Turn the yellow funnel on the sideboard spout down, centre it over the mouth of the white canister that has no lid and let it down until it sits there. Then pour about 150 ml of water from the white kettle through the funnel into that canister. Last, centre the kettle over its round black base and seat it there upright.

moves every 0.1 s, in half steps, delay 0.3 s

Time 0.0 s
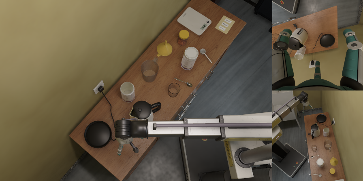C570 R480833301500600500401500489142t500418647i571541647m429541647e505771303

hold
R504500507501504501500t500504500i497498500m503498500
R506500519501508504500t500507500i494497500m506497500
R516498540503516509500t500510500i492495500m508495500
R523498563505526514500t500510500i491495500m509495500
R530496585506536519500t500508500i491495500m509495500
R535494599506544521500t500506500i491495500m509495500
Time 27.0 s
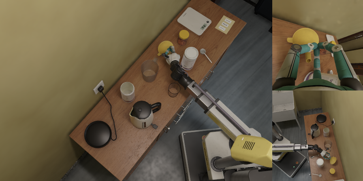C570 R547900468487537592592469526000t500492642i506504643m492501641e573877393

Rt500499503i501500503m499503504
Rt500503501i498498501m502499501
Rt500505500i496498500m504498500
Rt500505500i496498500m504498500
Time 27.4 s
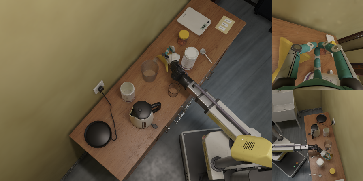C570 R547900468487537592592469526007t500488646i508505646m489506646e573877393

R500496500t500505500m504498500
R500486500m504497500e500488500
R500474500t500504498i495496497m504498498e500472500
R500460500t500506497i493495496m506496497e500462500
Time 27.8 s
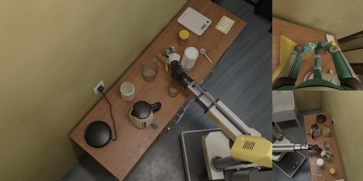C570 R547899468487537592592469526001t500492647i506504648m492505647e573877393

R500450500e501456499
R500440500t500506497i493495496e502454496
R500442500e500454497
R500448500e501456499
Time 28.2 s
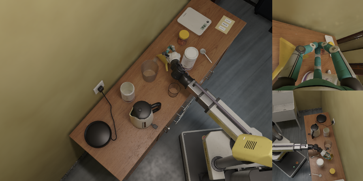C570 R547893468487537592592469526000t500493648i506504648m493504647e573869393

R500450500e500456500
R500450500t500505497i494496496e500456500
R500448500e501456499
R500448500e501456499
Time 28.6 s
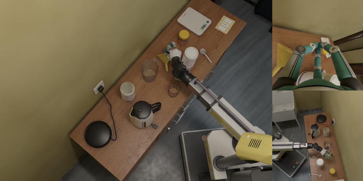C570 R547882468487536592592469525000t500493648i506504648m493504647e573859393

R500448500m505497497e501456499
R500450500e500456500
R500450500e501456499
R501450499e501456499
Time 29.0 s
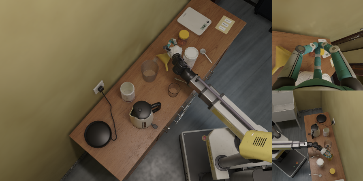C570 R547872468487535593592469525000t500493647i506504647m493504647e573849393

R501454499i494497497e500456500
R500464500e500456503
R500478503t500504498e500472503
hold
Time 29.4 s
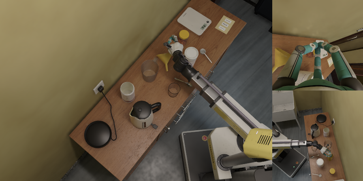C570 R547862468487536592592469525000t500493647i506504647m493504647e573839393

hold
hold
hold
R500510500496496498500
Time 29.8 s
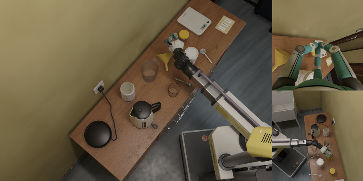C570 R547859468487537592592469526000t500493647i506504647m493504647e573836393

R497522503489490494500t500498499i500500499m500500499
R496540507481482491500t500483500i513508500m488507500
R495554510472476488500t500474500i524514500m478512500
R498566513465468486500t500475500i523514500m478512500
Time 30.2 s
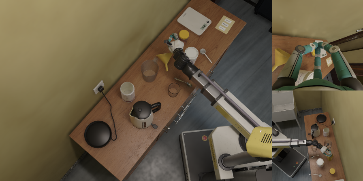C570 R547859468486538591591469527000t500493647i506504647m493504647e573836394

R500572514461462484500i515509499
R500568514458458484500i507503499
R498562510458458487500m498502500
R497554506459456489500t500500499i501500500
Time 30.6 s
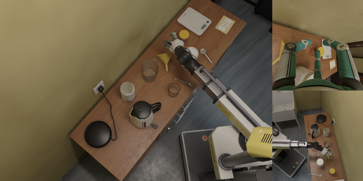C570 R546872470474559576580469552048t500466647i527517647m473515647e579836406

R496548501461454490500t500501500
R493538498461454490500i500499500
R494530497461454490500t500501500
R499526496461456487500
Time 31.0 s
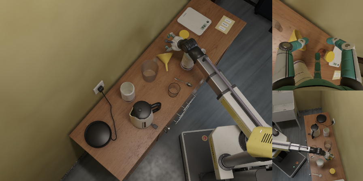C570 R546884471463579550560480577056t500463647i531518646m469518647e582836420

R504522496459458486500
R504514493461458482500
R503508492464458479500
R495504488470458473500
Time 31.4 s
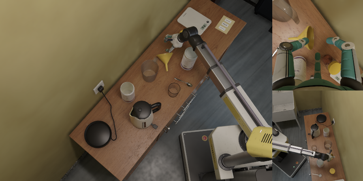C570 R545891469459591512530501595055t500464647i531518646m469518647e582835440

R485504487474458469500
R475502485481462468500
R472498488490468469500
R476496489495476477500
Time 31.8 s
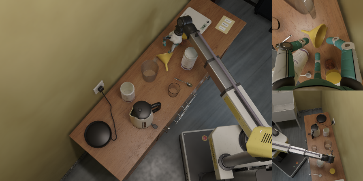C570 R545894466475594478502523597055t500465646i531518646m469518647e573835458

R483498494499486484500
R492500497
hold
R500500500500500500500
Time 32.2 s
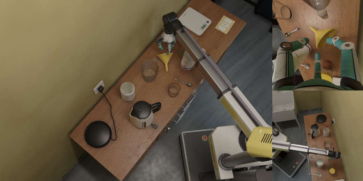C570 R540893463504594466484534593055t500465646i531518646m469518647e552836463

hold
R500502500
R500512500e500512500
R500526500e500528500
R500542500e501538499
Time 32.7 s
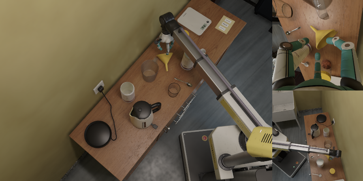C570 R540893463506594467484534593055t500465646i531518646m469518647e551836463

R500548500e501544499
R500546500e500546500
R500534500e499534501
hold
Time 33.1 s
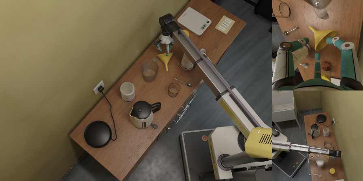C570 R540900463506594467484534593055t500465646i531518646m469518647e551843463

hold
hold
hold
hold
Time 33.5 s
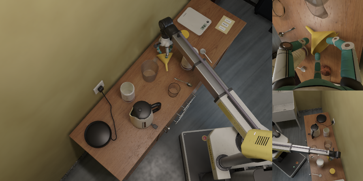C570 R540906463506594467484534593055t500465646i531518646m469518647e551848463

R502500496t500504500i497499500m504498500
R503500492t500507500i494497500m506496500
R502500490500498500500t500510500i491495500m508495500
R502500490t500505500i496498500m505497500
Rt500505500i496498500m505497500
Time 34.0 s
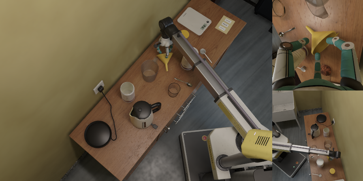C570 R540905462506594467484534593051t500467646i530517646m471517647e551847462

R500500497t500505500i496498500m505497500
Rm505497500
Rt500505500i496497500m505497500
Rt500505500i496497500m505497500
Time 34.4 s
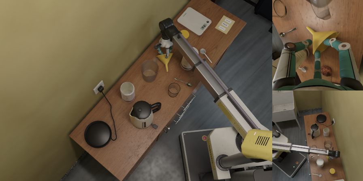C570 R540905461507594467483534593037t500474646i524514647m477513647e551847461

Rt500505500i496497500m505497500
Rt500505500i495498500m505497500
Rt500505500i495498500m505497500
Rt500505500i495498500m505497500
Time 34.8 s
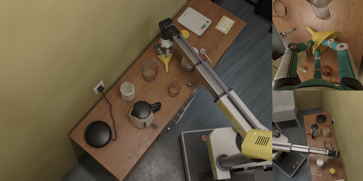C570 R540905461507594467483534593022t500482647i519510647m484509647e551847461

Rt500499500i495497500m505497500
Ri495497500m506496500
Ri495496500m506496499
Ri495496500
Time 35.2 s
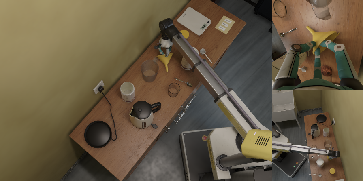C570 R540905461507594467483534593012t500486647i513508647m490506647e551847461

Ri495497500
Rt500503499i497498498m504497498
Rt500508497i491495494m511494494
Rt500513494i486492490m516491489
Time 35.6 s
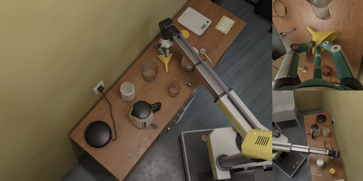C570 R540905461507594467483534593006t500484647i508505648m494504648e551847461

Rt500513493i484491488m518490487
Rt500513494i484491489
hold
hold
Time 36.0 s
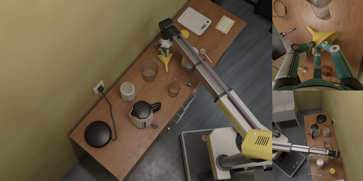C570 R540905461507594467483534593001t500486646i507503646m496502647e551847461

R500498500
R500490500e500490500
R500478500e500478500
R500466500t500512494e501466499
R500456500e501460501
R500448500e500454503
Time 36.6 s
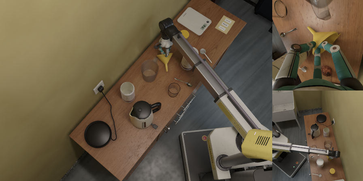C570 R540904461507594466483534592001t500487646i506503646m496502646e551845461

R501440499e500454508
R500440500e500454508
R500444500e500456503
R500446500e500456500
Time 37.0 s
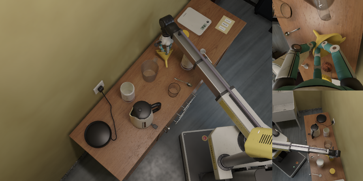C570 R540895461507594466483535592000t500487646i507502646m496501646e551836462

R501442499e501456501
R500444500e500456503
R500444500e501456501
R500444500e500456503
